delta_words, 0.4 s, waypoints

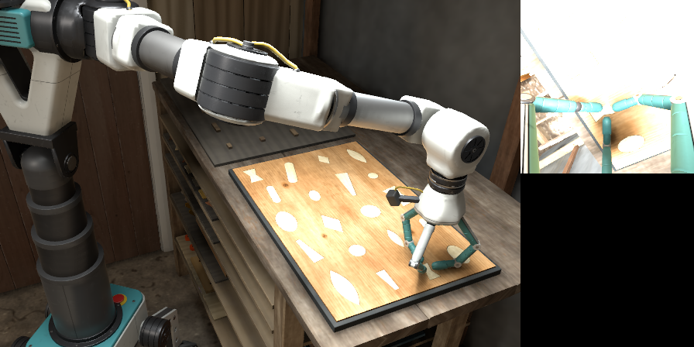R 308 716 728, -2 100 -3, 59 4 81, 20, tips 0 -16 167, 14 8 167, -15 8 167. Base. Camera 716, 0 56 83, 100 0 0

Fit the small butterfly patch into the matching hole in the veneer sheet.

R up 15 away 1 open 25t500485504i512507504m488507504 B500500500
